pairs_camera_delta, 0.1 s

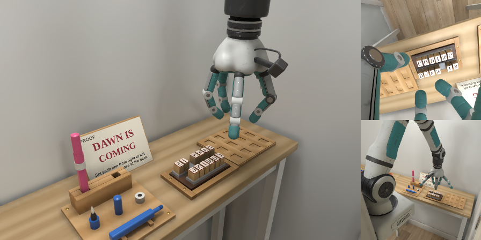R 110 -17 577, -1 89 45, -87 -23 43, 49, tips 0 -39 146, 112 -36 129, 17 24 146, -17 23 147, -109 -36 131. Base. Camera 420, 1 -89 -45

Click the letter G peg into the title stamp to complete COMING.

position x=+0 y=+0 z=+0 grip=+12 thumb thumb_x=+0 thumb_y=+0 thumb_z=+0 index index_x=-1 index_y=+0 index_z=+0 middle middle_x=+6 middle_y=+7 middle_z=+0 ring ring_x=-5 ring_y=+8 ring_z=+0 little little_x=-2 little_y=+0 little_z=-1 | base forward=+0 left=+0 turn_left=+0.0
